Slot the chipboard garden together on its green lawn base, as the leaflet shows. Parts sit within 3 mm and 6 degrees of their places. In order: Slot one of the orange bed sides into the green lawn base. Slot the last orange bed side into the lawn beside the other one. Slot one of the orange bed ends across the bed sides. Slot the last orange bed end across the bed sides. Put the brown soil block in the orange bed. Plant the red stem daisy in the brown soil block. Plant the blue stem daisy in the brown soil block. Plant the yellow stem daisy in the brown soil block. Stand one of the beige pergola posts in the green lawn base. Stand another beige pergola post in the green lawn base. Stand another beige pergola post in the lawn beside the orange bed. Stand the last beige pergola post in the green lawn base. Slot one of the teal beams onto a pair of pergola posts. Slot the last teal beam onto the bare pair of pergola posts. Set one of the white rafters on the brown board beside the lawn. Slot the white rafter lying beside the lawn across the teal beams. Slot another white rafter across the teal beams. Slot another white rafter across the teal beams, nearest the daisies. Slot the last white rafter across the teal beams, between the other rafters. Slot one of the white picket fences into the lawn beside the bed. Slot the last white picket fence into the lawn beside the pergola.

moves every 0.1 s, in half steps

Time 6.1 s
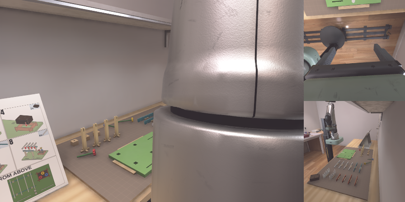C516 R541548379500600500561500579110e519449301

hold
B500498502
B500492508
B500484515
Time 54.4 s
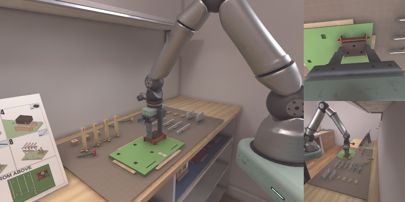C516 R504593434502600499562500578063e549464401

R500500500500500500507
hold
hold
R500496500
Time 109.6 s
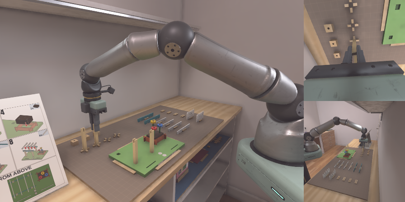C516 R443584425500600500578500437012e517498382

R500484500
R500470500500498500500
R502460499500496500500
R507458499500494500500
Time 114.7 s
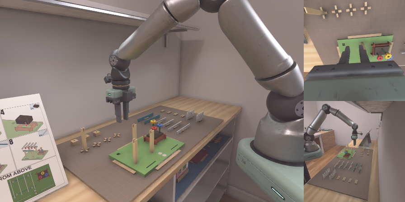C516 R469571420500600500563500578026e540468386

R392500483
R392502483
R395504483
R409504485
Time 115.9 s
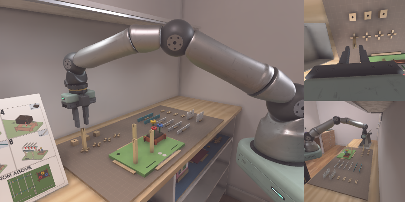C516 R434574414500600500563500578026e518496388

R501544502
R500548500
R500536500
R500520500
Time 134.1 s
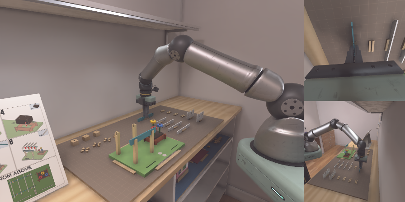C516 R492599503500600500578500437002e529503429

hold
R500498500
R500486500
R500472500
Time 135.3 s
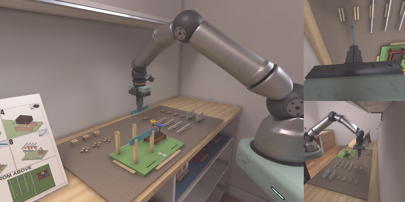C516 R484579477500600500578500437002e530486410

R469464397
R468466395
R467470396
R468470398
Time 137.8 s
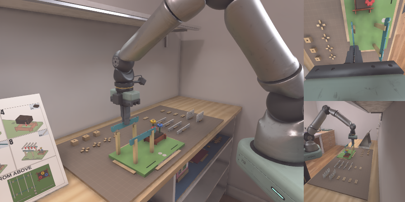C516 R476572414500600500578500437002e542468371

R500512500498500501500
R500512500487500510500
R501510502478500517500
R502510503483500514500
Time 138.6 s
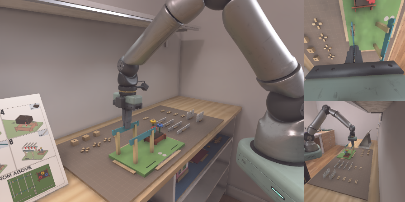C516 R477576414496600495578500437002e541468374

R499514498509500493500
R500514500505500496500
hold
hold
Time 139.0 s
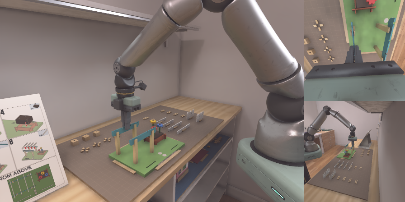C516 R476577414499600500578500437002e540469371

R502506499499500498500
R502500499497500500500
R500498500497500502500
R499496498
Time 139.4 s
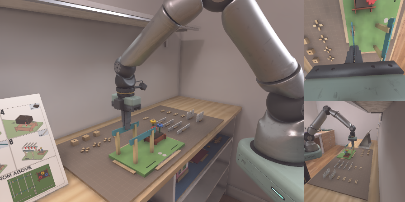C516 R477577414498600498578500437002e540469372

R499496498498500501500
hold
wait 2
R499498498
R498500497
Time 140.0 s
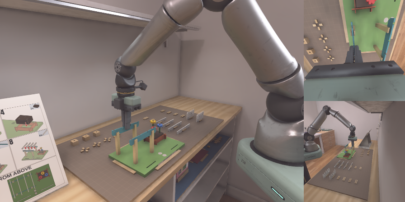C516 R476577413498600498578500437002e540469372

hold
hold
hold
R499500498502500499500
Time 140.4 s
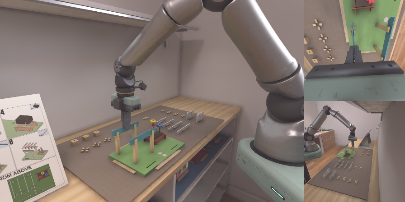C516 R476577413498600498578500437002e540469372

R499502498505500496500
R499504498506500495500
R500506500506500495500
R501508502
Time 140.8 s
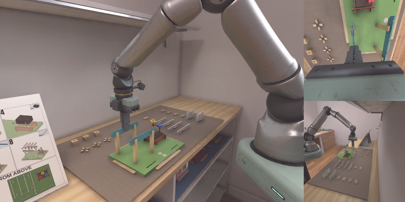C516 R476577413502600502578500437002e539470369

R501508502
R502508503
R502508503
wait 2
R504508505
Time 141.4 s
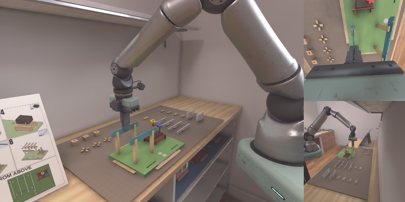C516 R476577413502600502578500438002e539471369

R505506506
hold
R504506505
hold
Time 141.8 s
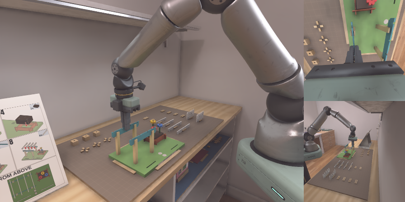C516 R476577414502600502578500438002e539470370

hold
hold
R504488502
R504472502
R505454506
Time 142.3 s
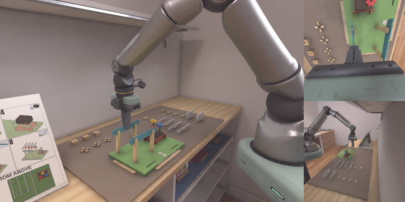C516 R477575414502600502578500438002e540469370

R511450514e522482498
R535466538
R560488563500500500520
R574506581
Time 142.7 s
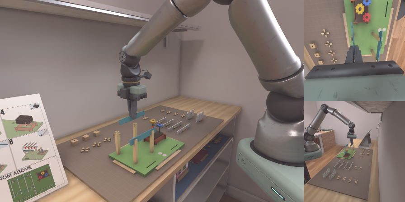C516 R484568422502600503578500438009e546465372

R581516586498500501500
R582522588
R581524586
R580528585500500500500
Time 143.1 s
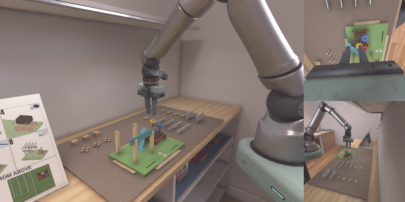C516 R502572441501600502578500438022e549462383

R580530585498500501500
R580534585
R578536583
R572538578500500500500
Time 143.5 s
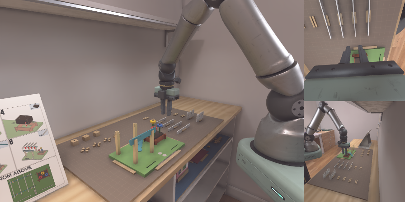C516 R520579460500600501578500438022e549463396

R564538569
R546540548
R528538529500500500500
R513534513
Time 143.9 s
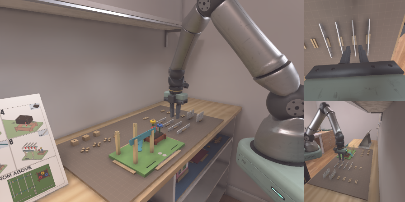C516 R530588471500600500578500438022e547467407

R504526505
R499516498
hold
hold
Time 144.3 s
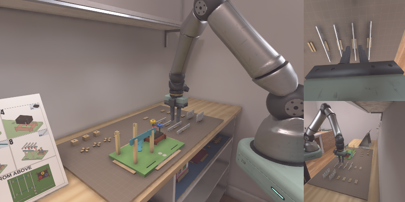C516 R531592471500600501578500438022e546469409

hold
R501516502
R501534502
R501536502
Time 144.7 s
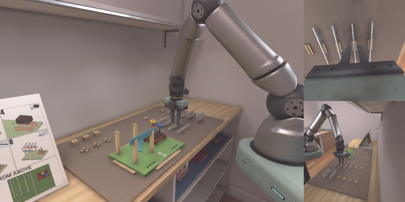C516 R531597472500600500578500438022e544471411

R500526500
R500514500
R500506500498500501478
hold
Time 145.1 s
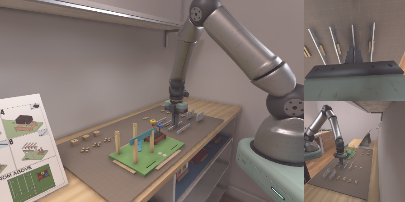C516 R531599472500600500578500438002e543473413

hold
hold
R500498500
R500486500
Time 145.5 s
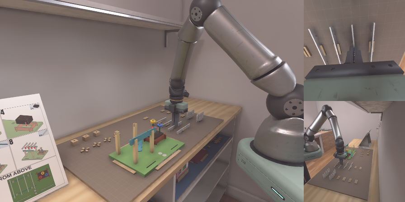C516 R531599472500600500578500438002e544473413

R500468500
R498440497
R493418491502494499500
R478414469499482498500
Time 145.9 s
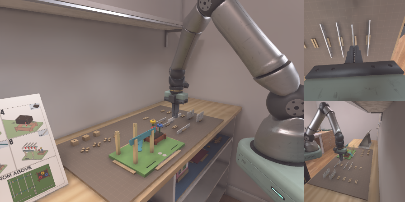C516 R530585470500600500580500440002e548466407

R464420447499470498500
R451434432500460500500
R444450419500454500500
R439464416500450500500
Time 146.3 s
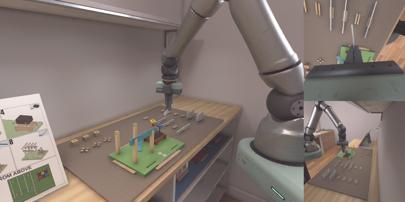C516 R519571454500600500595500468002e557458395

R436472413499450498500
R436478413499450498500
R436482413500448500500
R438486411498448501500
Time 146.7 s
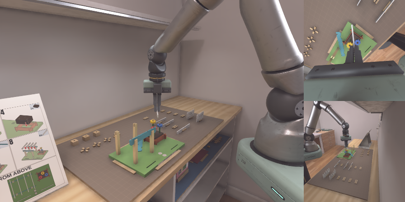C516 R505566435500600500600500508002e560455387

R438488411498448501500
R436492413500450500500
R435496411500450500500
R436500413500448500500
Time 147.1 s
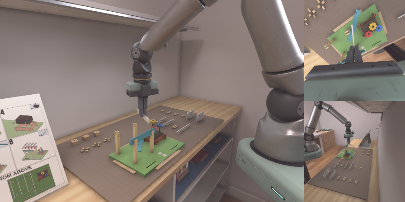C516 R490565415500600500589499545002e558456382

R438502414498448501500
R440504417498452501500
R446506425500458500500
R460512443500468500500
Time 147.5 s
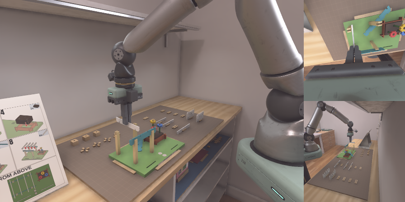C516 R478566398501600500568499573002e553459377

R473518463498478501500
R486522483498488501500
R496522495
hold
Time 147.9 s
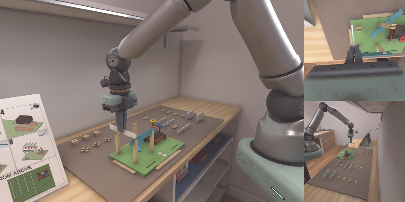C516 R476571395500600500562500578002e549462376

hold
R500500500
hold
R500498500
R500490500
R496484495
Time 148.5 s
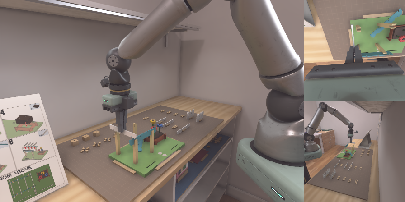C516 R476570395500600500563500578002e549462376

R486500483
R475522469
R468550456
R464568452
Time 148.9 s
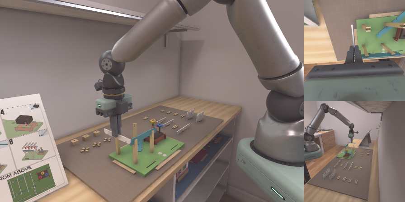C516 R471574388500600500563500578002e545465374

R465580456
R472580464
R483570475
R490558487
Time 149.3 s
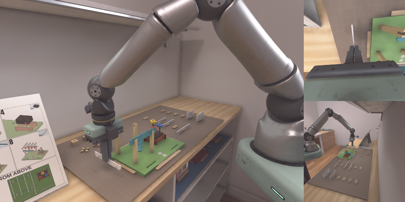C516 R465591380500600500563500578002e534475370

R496540495
R499526498
R500516500
R501514502
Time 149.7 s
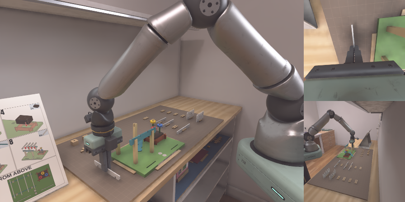C516 R464598380500600500563500578002e531479369

R501514502
R500512500
R500506500
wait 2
R500500500
hold
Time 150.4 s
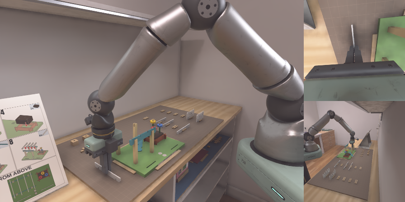C516 R464599380500600500563500578002e530480369

hold
hold
R500500500500500500520
hold
hold
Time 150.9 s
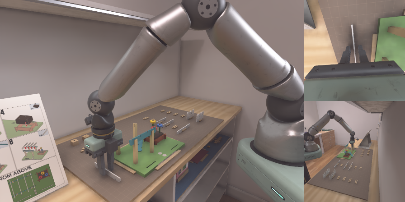C516 R464599380500600500563500578022e530480369

hold
R500496500
R500486500
R500466500
R501436504
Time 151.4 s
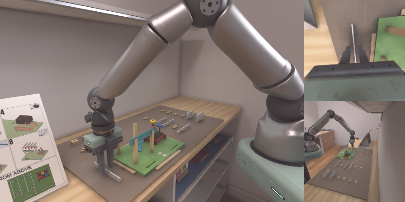C516 R464596380500600500563500578022e532478369

R503414513
R506404531
R511412550500500500510
R517432573
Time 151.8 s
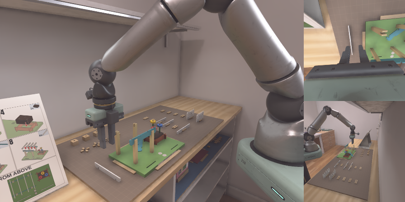C516 R466576386500600500563500578032e541468373

R517456583
R515480577
R513498561
R508508537
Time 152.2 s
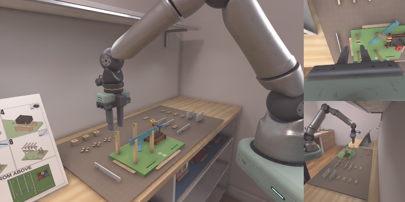C516 R469571402500600500563501578032e544466380

R504510518
R501506507
R500502503
hold
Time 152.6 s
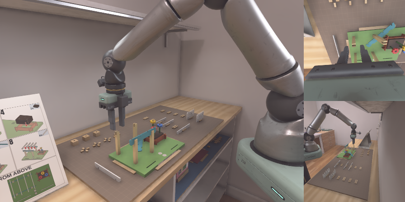C516 R470572405500600500563500578032e543466381

hold
R497510500498500497500
R494518502495500497500
R494528502
